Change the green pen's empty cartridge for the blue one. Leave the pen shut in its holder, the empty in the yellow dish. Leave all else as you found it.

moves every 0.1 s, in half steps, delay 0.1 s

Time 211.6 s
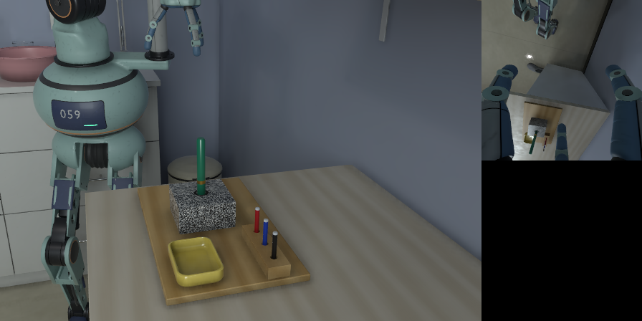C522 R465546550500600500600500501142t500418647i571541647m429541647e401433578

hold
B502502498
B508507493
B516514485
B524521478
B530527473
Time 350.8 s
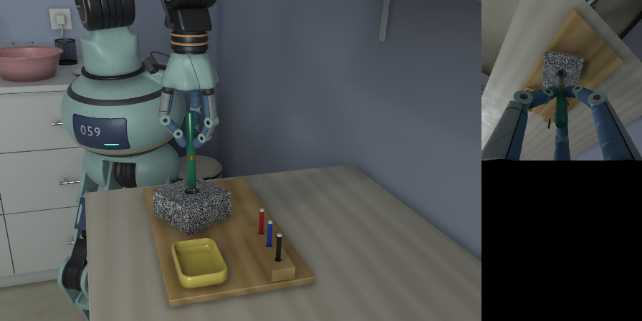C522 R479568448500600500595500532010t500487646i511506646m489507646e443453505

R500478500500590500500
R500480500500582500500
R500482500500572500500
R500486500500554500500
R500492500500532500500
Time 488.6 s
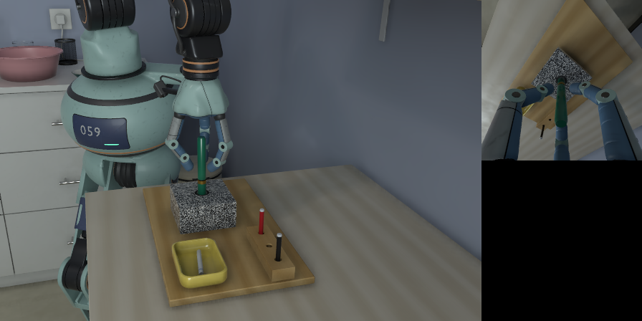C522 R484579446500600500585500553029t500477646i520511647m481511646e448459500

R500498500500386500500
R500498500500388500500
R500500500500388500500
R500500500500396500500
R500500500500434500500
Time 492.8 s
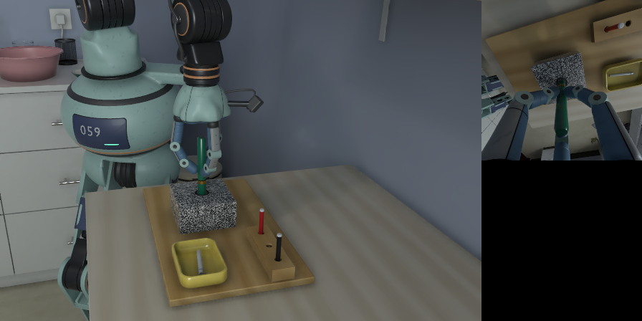C522 R484581446500600500443500418010t500487646i510507646m488507645e448461499

R499504502502616501500
R499504502500616500500
R499504504500614500500
R499504504500616500500
R501504503500608500500
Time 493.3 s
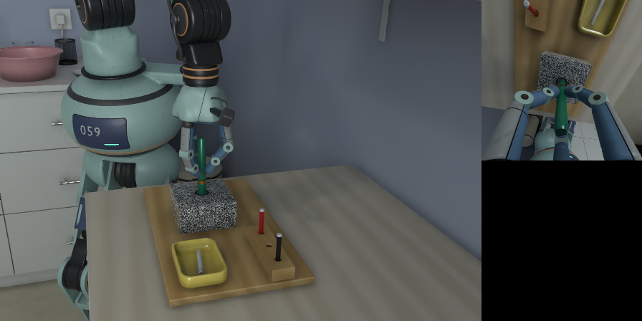C522 R484581446500600500401500511009t500487646i510507646m488506645e448461499

R501502503500566500500
R501502503502526501500
hold
hold
Rt500511494i489491493m511492494
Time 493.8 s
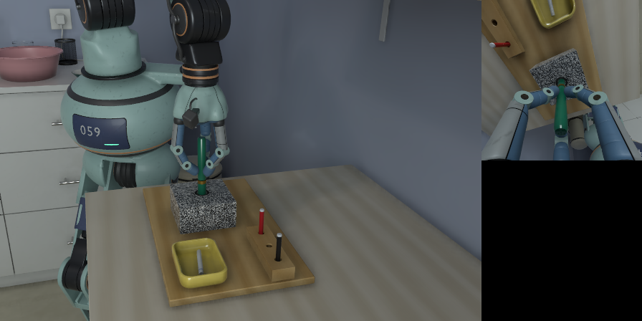C522 R484581446500600500419500559010t500487646i511506646m488506646e448461499

Rt500508496i492493495m508494496
Rt500503499i497498499m503498499
R501502503500498500500t500499500i501501500m499500500
Rt500497500i502502500m497501500
R502502501500492500500t500495500i504502500m495502500
R500500500500454500500t500491500i508504500m492505500
R500498500500410500500t500493500i508504500m495504501
R500498500500390500500t500497500i505503500
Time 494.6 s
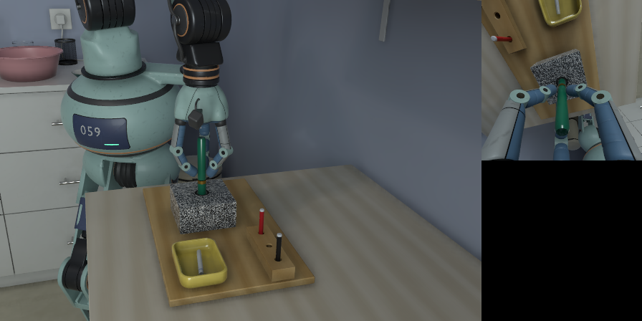C522 R484581446500600500411500545021t500480647i516509646m483508646e448461499

R500498500500388500500i501501500
R500498500500388500500m499501500
R500498500500386500500
R500498500500386500500
R500498500500386500500
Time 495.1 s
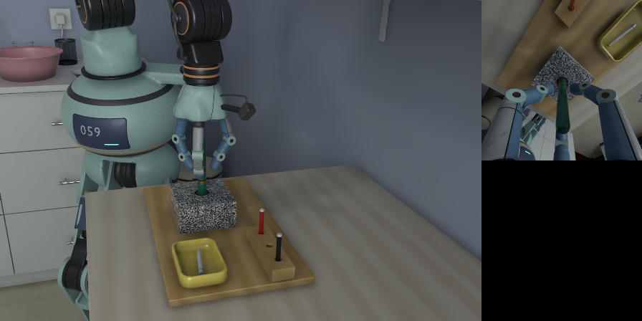C522 R484581446500600500417500445030t500477647i520512646m480511646e448460499

R500498500500386500500
R500498500500386500500
R500498500502386501500
R500498500502388501500
R500498500500386500500
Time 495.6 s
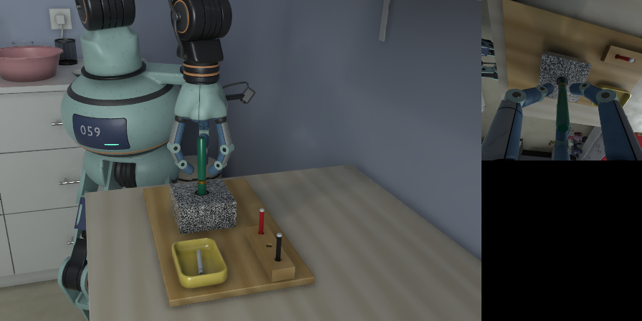C522 R484580446500600500509500400030t500477647i520512646m480511646e448460499

R500498500500388500500
R500498500500388500500
R500498500500386500500
R500498500500386500500
R500498500502386501500
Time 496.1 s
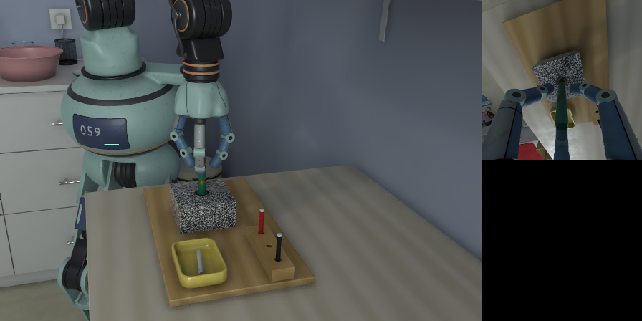C522 R484579446500600500592500460030t500477647i520512646m480511646e448460500

R500498500502388501500
R500500500500386500500
R500498500500386500500
R500498500500386500500
R500498500500386500500
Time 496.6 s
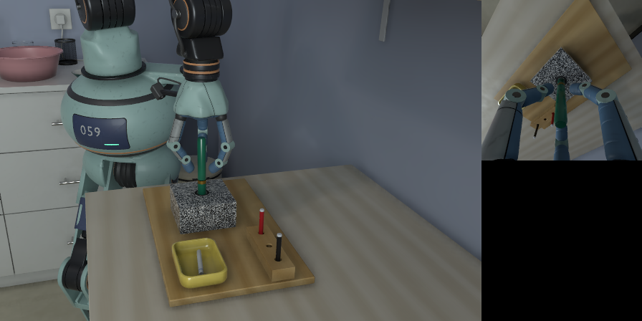C522 R484579446500600500579500562030t500477647i520512646m480511646e448460500

R500498500500388500500
R500498500500388500500
R500498500500394500500
R500498500500434500500
R500500500500476500500
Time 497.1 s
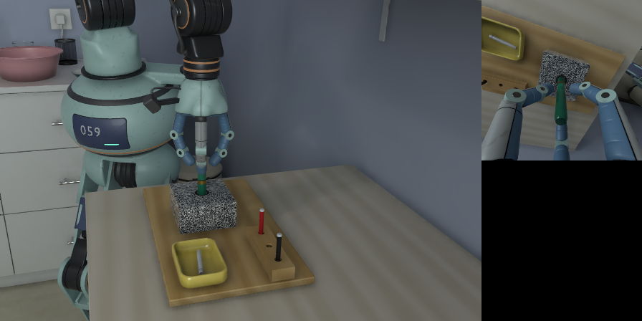C522 R484578446500600500486500599030t500477647i520512646m480511646e448459500

hold
hold
hold
R500502500t500505500i496498500m504498500
R500504500
R500504500t500505500i496498500m504498500
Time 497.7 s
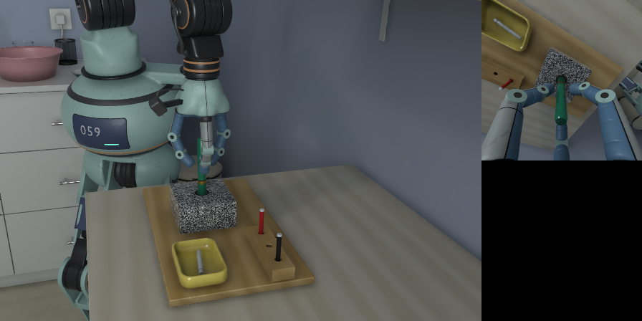C522 R484579446500600500475500597026t500480647i518511646m482511647e448459500

R500504500t500505500i496497500m504498500
R500504500t500505500i496497500m504498500
R500504500t500505500i496497500m504497500
R500506500t500500499i496498500m504497500
R499506502t500499499i499500500m504497500
